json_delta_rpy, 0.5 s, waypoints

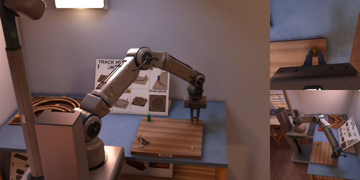R 559 -404 50, 0 0 -100, 2 -100 0, 17. Base. Camera -1141 -486 1039, 88 20 -44, 20 -98 -5

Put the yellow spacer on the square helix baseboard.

{"arm": {"position": {"x": -0.4, "y": 0.4, "z": -8.4}, "rotation": {"roll": -0.1, "pitch": -0.1, "yaw": 0.0}, "grip": 0.29}}
